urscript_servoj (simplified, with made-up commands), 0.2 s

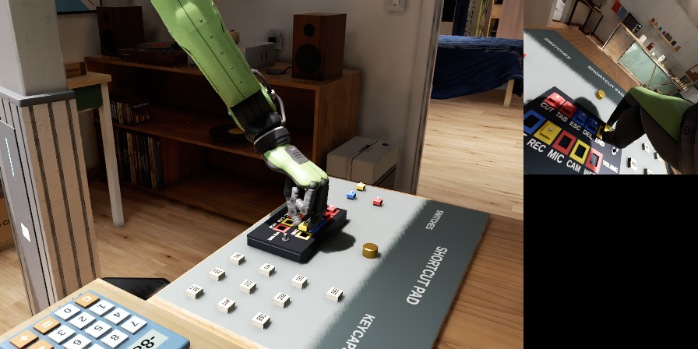R joints -52 57 87 -49 119, 116 -610 59, -9 -9 -99, 20 -98 7, 4, tips 15 33 124, 16 59 125, 7 45 64, -10 42 57. Torso joints 797. Base. Camera -452 -1083 445, 65 66 -37, 72 -70 0
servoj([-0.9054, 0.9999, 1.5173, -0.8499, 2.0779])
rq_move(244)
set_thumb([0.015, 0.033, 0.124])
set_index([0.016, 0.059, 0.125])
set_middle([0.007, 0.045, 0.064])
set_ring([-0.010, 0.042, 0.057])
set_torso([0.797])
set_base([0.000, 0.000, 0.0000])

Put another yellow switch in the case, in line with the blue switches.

servoj([-0.8900, 0.9827, 1.5006, -0.8390, 2.0579])
rq_move(255)
set_thumb([0.016, 0.039, 0.123])
set_index([0.017, 0.053, 0.123])
set_ring([-0.010, 0.041, 0.058])
set_base([0.000, 0.000, -0.0001])
